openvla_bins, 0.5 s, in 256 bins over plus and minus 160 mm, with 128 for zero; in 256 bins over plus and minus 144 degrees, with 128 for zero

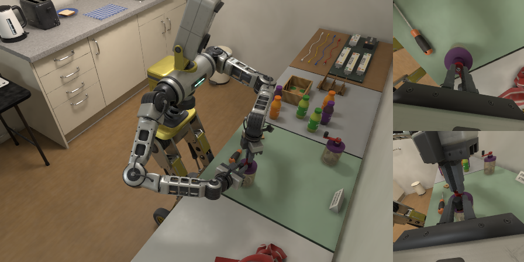R 191 147 1193, 63 -32 71, 76 43 -48, 20. L 226 115 1222, 1 73 68, 25 66 -71, 16. Base. Camera 1079, 0 -74 -68

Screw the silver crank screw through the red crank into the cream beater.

128 128 128 128 128 128 45 128 128 128 128 128 128 0 128 128 128
